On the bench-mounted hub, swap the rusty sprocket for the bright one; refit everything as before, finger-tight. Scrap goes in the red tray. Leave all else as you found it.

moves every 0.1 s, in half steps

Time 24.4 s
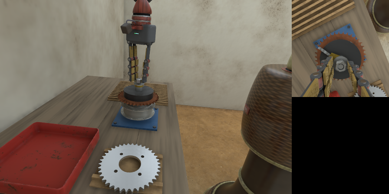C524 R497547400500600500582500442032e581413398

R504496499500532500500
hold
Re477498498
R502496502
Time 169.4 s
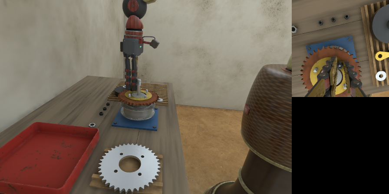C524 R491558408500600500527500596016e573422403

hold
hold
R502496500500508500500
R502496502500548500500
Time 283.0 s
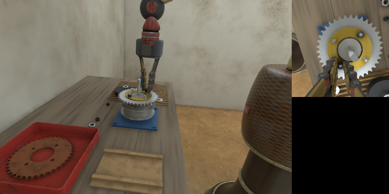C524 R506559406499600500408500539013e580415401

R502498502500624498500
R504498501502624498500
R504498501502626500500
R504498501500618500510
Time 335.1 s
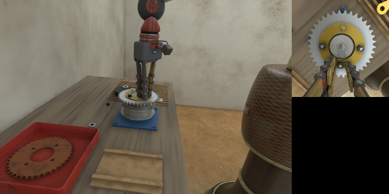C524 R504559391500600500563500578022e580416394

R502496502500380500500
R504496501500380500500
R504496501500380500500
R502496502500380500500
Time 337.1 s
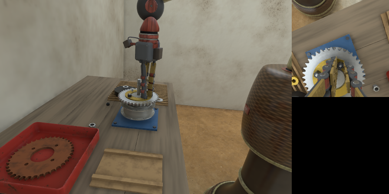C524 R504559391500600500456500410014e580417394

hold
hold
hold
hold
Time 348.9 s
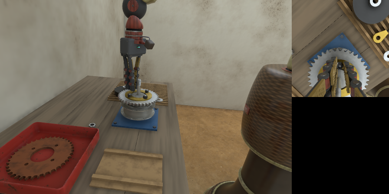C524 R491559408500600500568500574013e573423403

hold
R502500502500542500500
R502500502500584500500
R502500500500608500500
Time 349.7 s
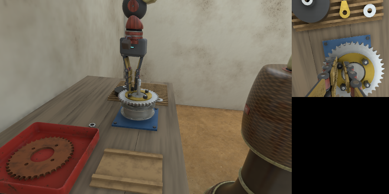C524 R491559408500600500596500471013e573423402

R502500500500610500500
R502500500500610500500
R502500500500610500500
R502500500500610500500
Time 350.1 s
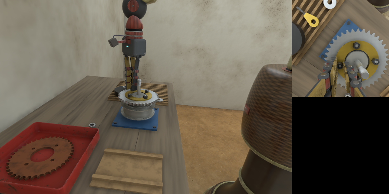C524 R491559408500600500550500413013e573423402

R502500500500602500510
R502500500500568500509
hold
hold
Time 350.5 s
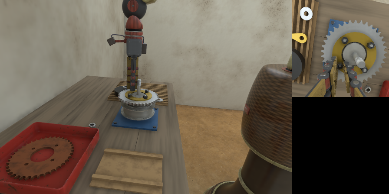C524 R491559408500600500513500401013e573423402

hold
hold
hold
hold
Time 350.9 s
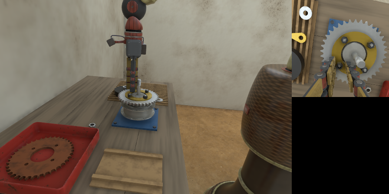C524 R491559407500600500513500401022e573423402

R504496501500492500500
R502496502500452500500
R502496502500408500500
R502496502498382502500
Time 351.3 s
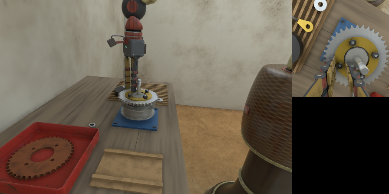C524 R491559407500600500552500414022e573423402

R504496501498376502500
R504496501498374500500
R502496502500374500500
R502498502500374500500
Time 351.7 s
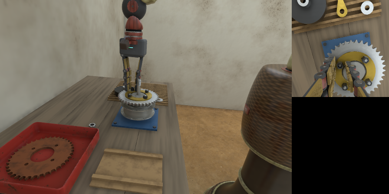C524 R491559407500600500599500485022e573423402

R502498502500374502500
R502496502498376502500
R502494502498376500500
R503494504500376500500
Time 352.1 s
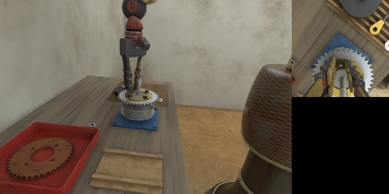C524 R491559407500600500575500566022e573423402

R503494504500382500487
R502494502500422500500
hold
hold
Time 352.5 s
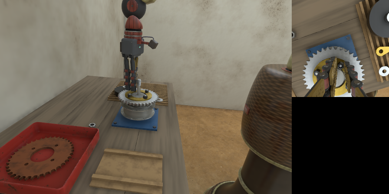C524 R491559408500600500539500592014e573423402

hold
R502496500498500502500
R502496500498508502500
R502496500500548500495
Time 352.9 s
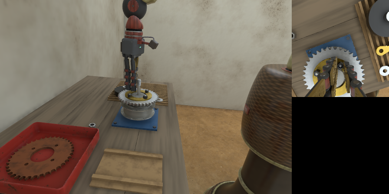C524 R491559408500600500543500590013e573423402

R502496500500594498500
R502496500500620500500
R502496500500626500500
R502496500500626500500
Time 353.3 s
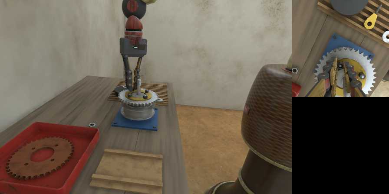C524 R491559408500600500595500531013e573423402

R502496500500626500500
R502496500500626500500
R502496500500626500500
R502496500500626500500
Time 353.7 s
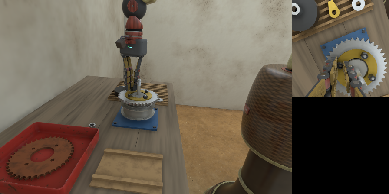C524 R491559408500600500585500448013e573423402

R502496500500626500500
R502496500500626498500
R502496500500618498510
R502496500500578500509
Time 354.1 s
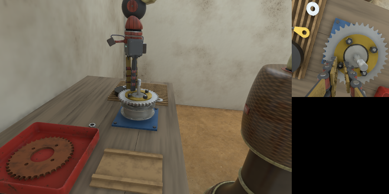C524 R491559408500600500519500402013e573423402

R502496500500534500500
hold
hold
hold
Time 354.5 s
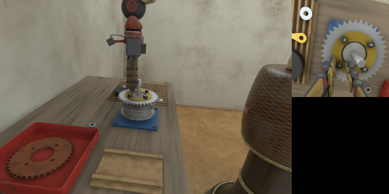C524 R491559407500600500512500401022e572423402

hold
R505496503
R505498503500492502500
R504498501500454502500
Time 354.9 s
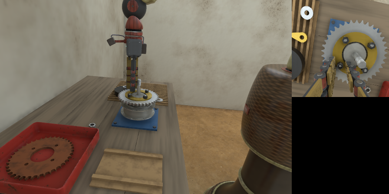C524 R491559408500600500517500401022e573423402

R502496502500410500500
R502496500500386500500
R502496502498380500500
R504498501498380500500
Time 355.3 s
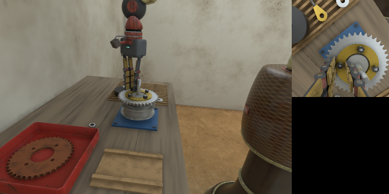C524 R491559408500600500581500442022e573423402

R502496502498380502500
R502496502500380502500
R502496502500380502500
R504496501500380500500
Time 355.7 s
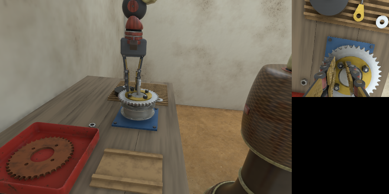C524 R491559408499600500598500521022e573423402

R504496501498388500486
R502496502500426500500
R502496502500470500500
hold
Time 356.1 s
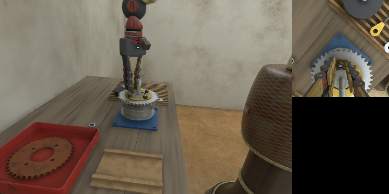C524 R491559408500600500580500560019e573423402

hold
hold
hold
hold
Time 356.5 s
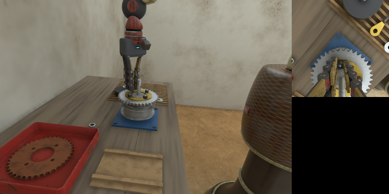C524 R491559408500600500580500560013e573423402

R502496502500506500500
R502496502500546500500
R502496502500590500500
R502496502500614500500
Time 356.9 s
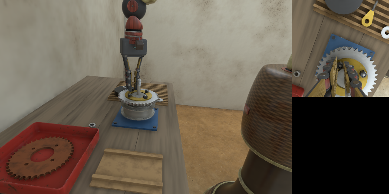C524 R491559408500600500597500524013e573423402

R502496502500618500500
R502496502502620500500
R502496502502620500500
R502496502500620500500
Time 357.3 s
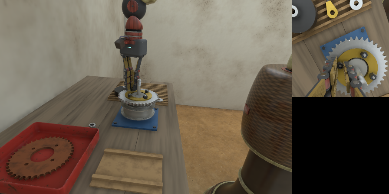C524 R491559408500600500583500444013e573423402

R502496502500620500500
R502496502500620500500
R504496501500614498510
R504496501500574500509
